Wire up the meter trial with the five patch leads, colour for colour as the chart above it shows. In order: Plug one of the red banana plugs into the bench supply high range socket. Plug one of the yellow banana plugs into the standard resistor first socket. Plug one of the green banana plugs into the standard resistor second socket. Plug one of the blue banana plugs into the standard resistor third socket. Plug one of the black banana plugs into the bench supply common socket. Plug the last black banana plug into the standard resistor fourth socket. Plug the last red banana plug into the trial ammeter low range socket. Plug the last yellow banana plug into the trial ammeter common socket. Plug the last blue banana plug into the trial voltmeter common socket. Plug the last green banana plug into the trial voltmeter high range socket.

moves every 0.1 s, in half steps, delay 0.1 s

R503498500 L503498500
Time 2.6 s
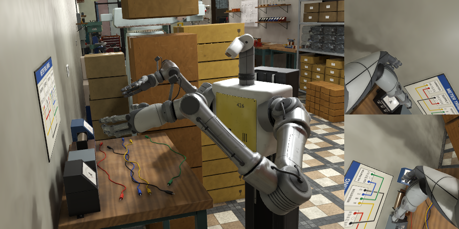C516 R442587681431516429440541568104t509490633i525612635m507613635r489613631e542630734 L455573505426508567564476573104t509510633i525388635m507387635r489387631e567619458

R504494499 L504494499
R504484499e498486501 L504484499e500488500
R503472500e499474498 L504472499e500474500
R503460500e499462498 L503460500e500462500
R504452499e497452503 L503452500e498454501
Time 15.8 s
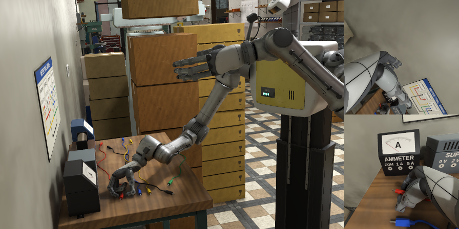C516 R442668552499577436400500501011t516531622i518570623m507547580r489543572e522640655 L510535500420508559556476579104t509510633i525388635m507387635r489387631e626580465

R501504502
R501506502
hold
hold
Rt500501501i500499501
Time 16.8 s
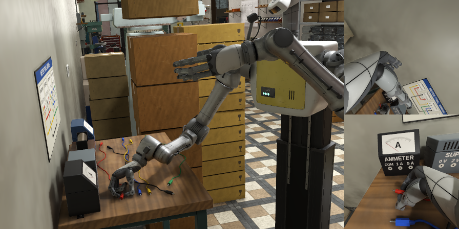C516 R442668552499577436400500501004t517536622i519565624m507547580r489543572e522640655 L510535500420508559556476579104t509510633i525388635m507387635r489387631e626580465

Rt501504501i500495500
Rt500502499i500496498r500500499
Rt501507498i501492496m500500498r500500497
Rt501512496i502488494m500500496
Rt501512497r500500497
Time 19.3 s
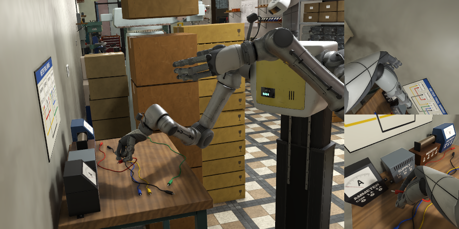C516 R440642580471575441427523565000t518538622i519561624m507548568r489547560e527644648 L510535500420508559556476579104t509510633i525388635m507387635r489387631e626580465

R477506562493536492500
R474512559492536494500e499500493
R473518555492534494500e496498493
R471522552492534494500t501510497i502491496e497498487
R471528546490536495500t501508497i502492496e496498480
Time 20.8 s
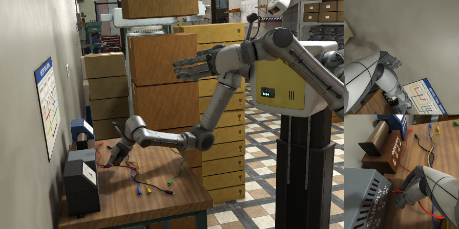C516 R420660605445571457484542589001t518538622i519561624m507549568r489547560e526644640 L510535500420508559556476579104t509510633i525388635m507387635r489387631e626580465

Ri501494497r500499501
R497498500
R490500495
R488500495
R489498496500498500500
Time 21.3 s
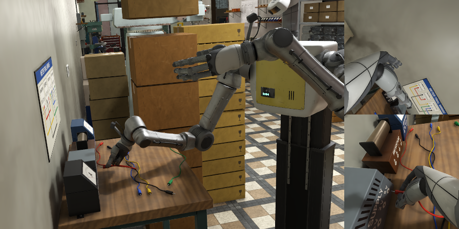C516 R418660604445571457484542589001t517537622i519561624m507548569r489546561e525643639 L510535500420508559556476579104t509510633i525388635m507387635r489387631e626580465

R492498499
R493498501e489492502
R493498501e489492502
R494498500
R496498498
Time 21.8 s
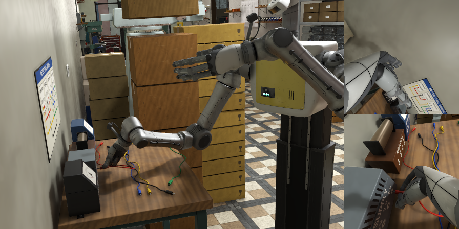C516 R415660604445571456483542589001t518537622i519561624m507548569r489546561e523641639 L510535500420508559556476579104t509510633i525388635m507387635r489387631e626580465

hold
Rt500506498m500500501
Rt500507498i501493497
Rt501508497i502492496m500500499r500501499
R499498498t501514495i502487493m500500499r500501500
R496498498t502520492i504481489
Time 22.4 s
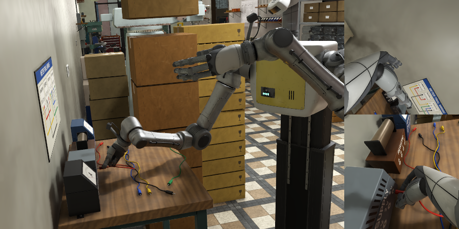C516 R415660604445571456483542589001t518538622i519561623m507548568r489547561e522641639 L510535500420508559556476579104t509510633i525388635m507387635r489387631e626580465

R490500498t502522491i504479487
R487500498t502519492i504481489r500500499
R486498496t501516494i503484491
R483498496t502518493i503482490
R487498498t502520492i504480488
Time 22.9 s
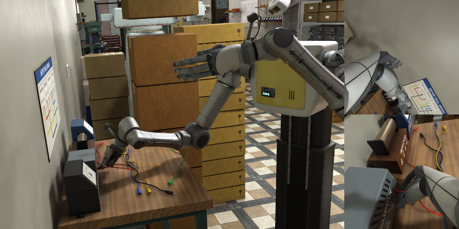C516 R412660603445571456483542589000t518539622i520560623m507548568r489547560e520640638 L510534500420508559556476579104t509510633i525388635m507387635r489387631e626580465

R492500497t502522491i503480488
Rt502522491
Rt502522491
Rt502522491
Rt501511496i502489495
R496500498t500499500i500499500
R497500500i500501500
R500500500t500499500
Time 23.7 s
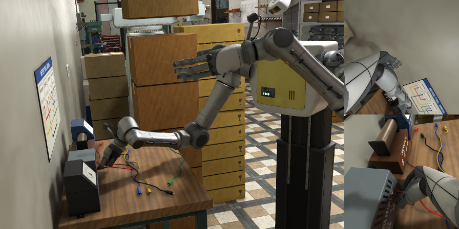C516 R411660603445571456483542589001t518537622i519561623m507548568r489547560e520639637 L510535500420508559556476579104t509510633i525388635m507387635r489387631e626580465

Rt500499500i500501500
R506498500t500499500i500501500
R510488502t499495500i499505500m500500501r500500501
R514470504t499493500i499508500m500499506r500498505
R521462503501494502500t499495500i499508500m500498508r500497507
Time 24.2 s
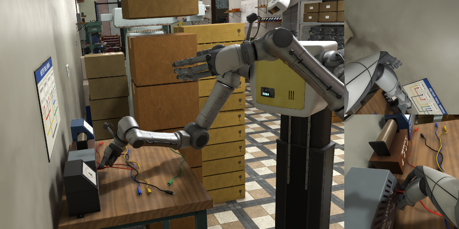C516 R413658603445571456483542589009t517532622i518567623m507548570r489546562e520640638 L510535500420508559556476579104t509510633i525388635m507387635r489387631e626580465

R533468501504480502500t500499500i500504500m500499508r500497507
R541476496508470503500m500500506r500499506e516512539
R543480492508464503500
R545484485508464503500
R548486479508464503500r500500501
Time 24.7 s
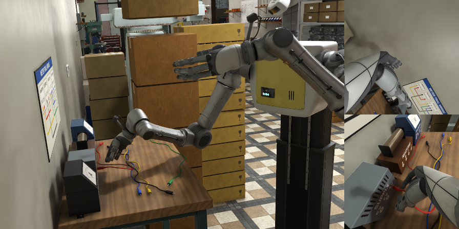C516 R424651601456573448459535584011t517531622i518571623m507547579r489544571e525643647 L510535500420508559556476579104t509510633i525388635m507387635r489387631e626580465

R552490474507464505500m500500501
R553492470508462506500e521506537
R556494467508462506500e519506537
R556494467505464506500e520506533
R558498463505464506500e521504530
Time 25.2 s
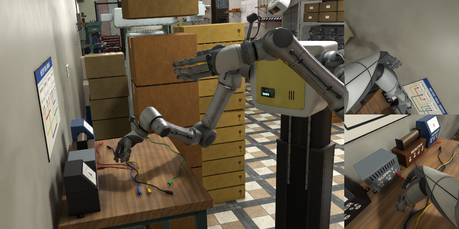C516 R439650593471575441431526567011t517531622i518571623m507547580r489543571e532645657 L510535500420508559556476579104t509510633i525388635m507387635r489387631e626580465

R557500459504462507500
R555502460504462507500
R554502461504464507500
R553504460502464509500
R551508458502464509500e506496529
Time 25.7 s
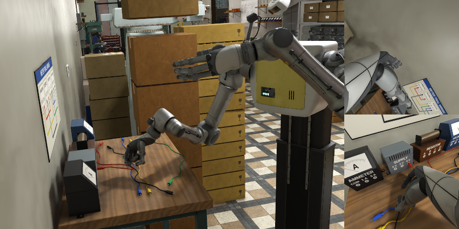C516 R454651581486576437410517541011t517531622i518571623m507547580r489543571e537646664 L510535500420508559556476579104t509510633i525388635m507387635r489387631e626580465

R547510459502464509500
R542512463502462509500
R538514467499462508500
R532514470499464508500
R526516472498464510500
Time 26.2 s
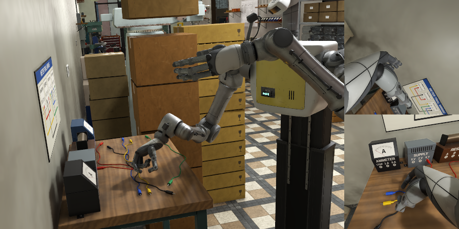C516 R466655571502577436401509508011t517531622i518571623m507547580r489543571e537644672 L510535500420508559556476579104t509510633i525388635m507387635r489387631e626580465

R522518476498464510500
R513522481498464510500
R504526483497464508500
R499522490497474505500
hold
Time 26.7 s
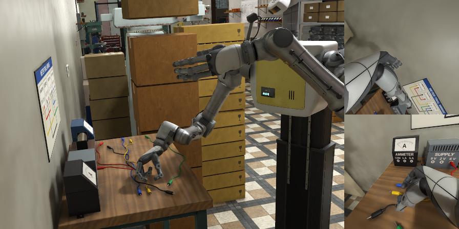C516 R470661566515577438403500477011t517531622i518571623m507547580r489543571e532639679 L510535500420508559556476579104t509510633i525388635m507387635r489387631e626580465

R498500501498498501500
hold
hold
R496512480e486504478
R489526462e483510459
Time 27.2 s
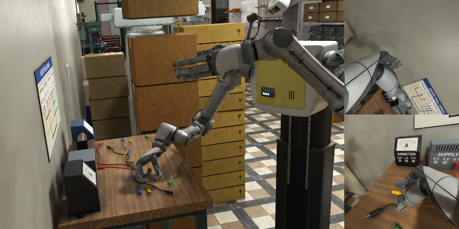C516 R469662564515577437403500476011t517531622i518571623m507547580r489543571e531639678 L510535500420508559556476579104t509510633i525388635m507387635r489387631e626580465

R490528467e493510461
R496524483e500508476
R502518496e502506487
R503510500i499500501e503504492
R503510503502500499500e502502493
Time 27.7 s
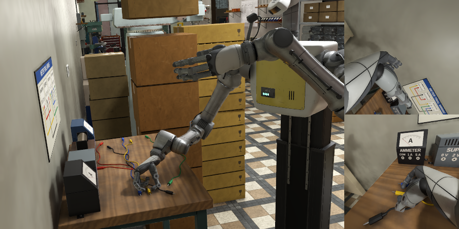C516 R468667559515576437403499476011t517531622i519570623m507547580r489543571e531641673 L510534500420508559556476579104t509510633i525388635m507387635r489387631e626580465

Re499502496
hold
hold
hold
Rt500501500i499499501
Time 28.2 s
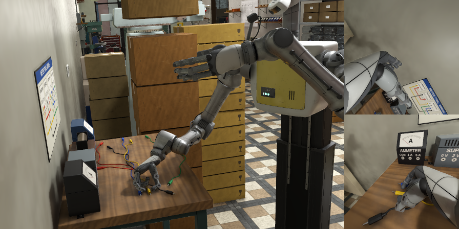C516 R467667559514577437403498476011t517531622i519570623m507547580r489543571e531641673 L510535500420508559556476579104t509510633i525388635m507387635r489387631e626580465

Rt501504501i500496501
hold
Rt501505500i500496500
Rt501506500i500496501
Ri500496501
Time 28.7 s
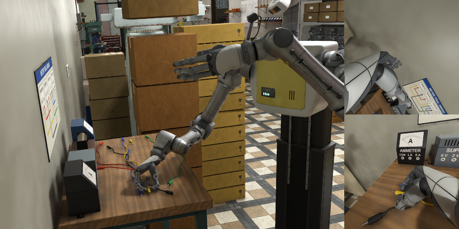C516 R467668559514577437403498476001t517537622i519562623m507547580r489543571e531641673 L510535500420508559556476579104t509510633i525388635m507387635r489387631e626580465

Rt501505500i500497501
Ri500499499
Rt501508497i501494497m500500498r500500498
R501508502t501512495i501490495m500500496r500500497
Rt501513495r500500497
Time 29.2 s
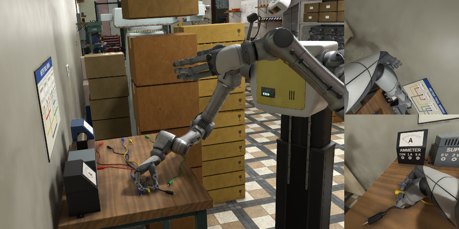C516 R468668559515577437403499476000t518539623i520561623m507547578r489543569e531641673 L510535500420508559556476579104t509510633i525388635m507387635r489387631e626580465

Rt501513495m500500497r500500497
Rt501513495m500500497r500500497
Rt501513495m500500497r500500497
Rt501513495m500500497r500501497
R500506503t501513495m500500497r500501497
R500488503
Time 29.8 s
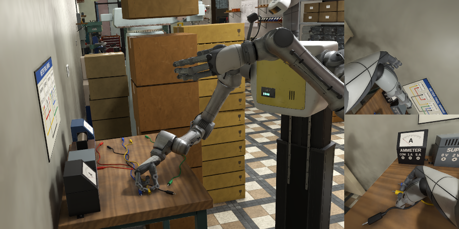C516 R468668559515577437403499476000t518539623i519561624m507547573r489544564e531641673 L510535500420508559556476579104t509510633i525388635m507387635r489387631e626580465

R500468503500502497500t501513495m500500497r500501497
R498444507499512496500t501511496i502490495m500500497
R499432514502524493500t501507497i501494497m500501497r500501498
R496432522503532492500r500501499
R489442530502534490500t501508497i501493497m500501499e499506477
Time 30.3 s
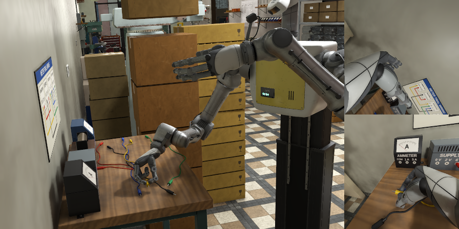C516 R466656561510577437401503488000t518539623i519561624m507548568r489546560e531642670 L510535500420508559556476579104t509510633i525388635m507387635r489387631e626580465

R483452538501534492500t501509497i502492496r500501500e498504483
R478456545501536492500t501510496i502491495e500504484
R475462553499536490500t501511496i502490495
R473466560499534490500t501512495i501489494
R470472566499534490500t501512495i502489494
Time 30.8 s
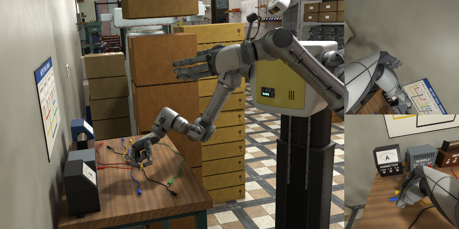C516 R460644573496576435403512520000t518539623i519561624m507548568r489547560e531643667 L510535500420508559556476579104t509510633i525388635m507387635r489387631e626580465

R464478568498536491500t501512495
R461484571499536493500t501512495e493498498
R461488574499536493500e491496502
R458492576496536493500e493498501
R458496576496536493500e496498498
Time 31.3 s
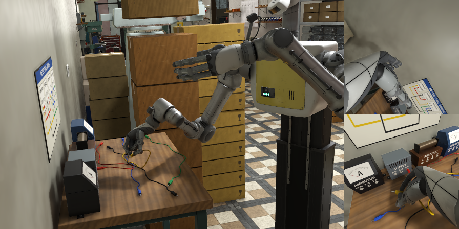C516 R449640592482576437416521550000t518539623i520561624m507548568r489547560e531643667 L510535500420508559556476579104t509510633i525388635m507387635r489387631e626580465

R458502576496536493500e495498497
R456504575496536493500e493498495
R455510573495536494500e492498494
R455514568495536494500e492498491
R456518565493536495500e491498487
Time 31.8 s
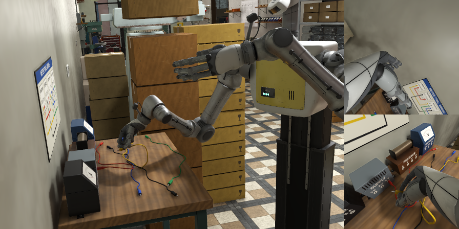C516 R435641612467574442438530573000t518539623i520561624m507548568r489547560e530642667 L510535500420508559556476579104t509510633i525388635m507387635r489387631e626580465

R457520561493536495500e488498484
R459526554493536495500
R460530548493536495500
R460534540492534497500
R462538533493534498500
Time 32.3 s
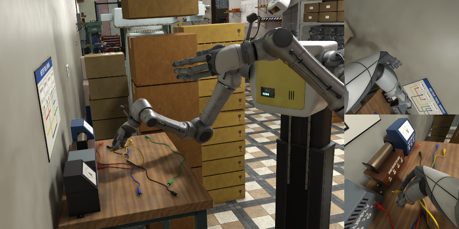C516 R422649627453572449466538586000t518539623i520561624m507548568r489547560e527642661 L510535500420508559556476579104t509510633i525388635m507387635r489387631e626580465

R460548524494528500500
R459554514497520500500e482494479
R474536507498512501500
hold
Rt502510496i501490495
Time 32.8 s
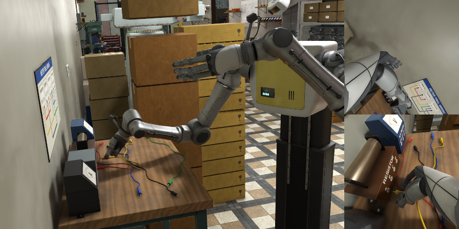C516 R413660632445571456484542589000t518539623i520561624m507548568r489547560e525642657 L509535500420508559556476579104t509510633i525388635m507387635r489387631e626580465

Rt502507498i500493497
R503498500t502506498i500494497
Rm500500501r500500501
hold
R499498498500498500500r500499501
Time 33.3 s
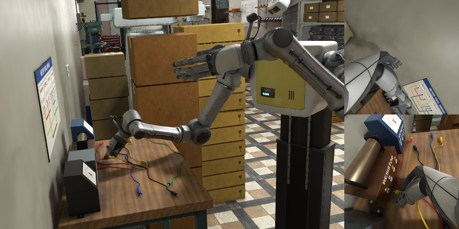C516 R413660632445571456484542589000t518539623i519561624m507548568r489547561e525642657 L510535500420508559556476579104t509510633i525388635m507387635r489387631e626580465

R492498499500494500500
R489498499500492500500
R490498498
R492498497
R493496498
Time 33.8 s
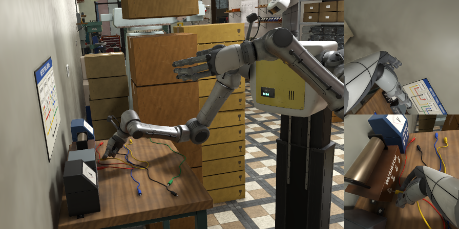C516 R410660631447571454480542588000t518539623i519561624m507548569r489546562e522640657 L510535500420508559556476579104t509510633i525388635m507387635r489387631e626580465

R495496497
R493498498t502507498i501493497
Rt502508497i502492496
R497498500t502509496i502491495m500500499r500501499
Rt502506497i501494497
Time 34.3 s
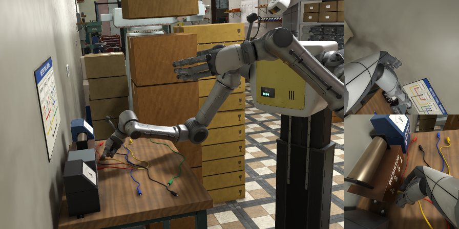C516 R408660631447571454480542588000t518539623i519561624m507548569r489546561e521640656 L510535500420508559556476579104t509510633i525388635m507387635r489387631e626580465

Rt502506498m499500500
Rm500500501r500500501
Rr500499501
R504498502
R513498502
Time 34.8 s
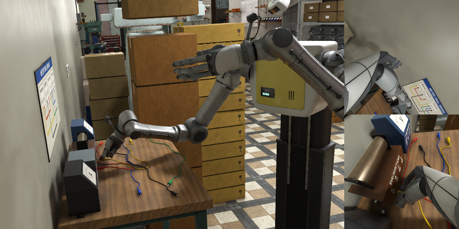C516 R408660631446571454480542588000t518539623i519561624m507548569r489546562e521640656 L510535500420508559556476579104t509510633i525388635m507387635r489387631e626580465

R520498504
R522498504
R521496503
R513498502
R506498500
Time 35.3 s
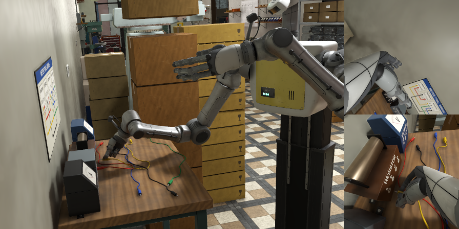C516 R413660632446571454480542588000t518539623i519561624m507548569r489546562e525642658 L510535500420508559556476579104t509510633i525388635m507387635r489387631e626580465

R503498500
hold
R500496500
R489496499502498493500
R479496497504496486500
R480498496t502507497
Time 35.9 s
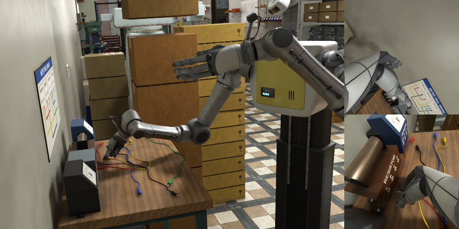C516 R411660631450573454481542589000t518539623i519561624m507548569r489546562e520639656 L510535500420508559556476579104t509510633i525388635m507387635r489387631e626580465

R487498498t502506498
R493496498
R496494498500500500500
R494498500
R493500498e489492502
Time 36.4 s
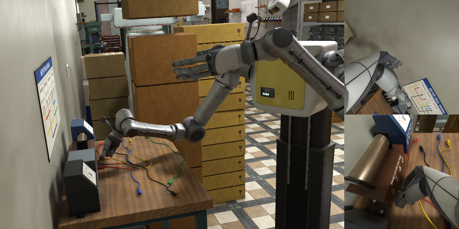C516 R408660631452575455481542589000t518539623i519561624m507548569r489546562e518638655 L510535500420508559556476579104t509510633i525388635m507387635r489387631e626580465

Re491494502
hold
hold
hold
hold
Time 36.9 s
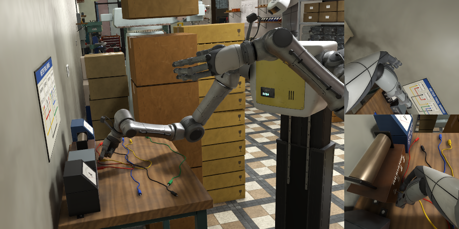C516 R407661630452575455481542589000t518539623i519561624m507548569r489546562e517637656 L510535500420508559556476579104t509510633i525388635m507387635r489387631e626580465

R503496500
hold
hold
hold
hold
R511496501
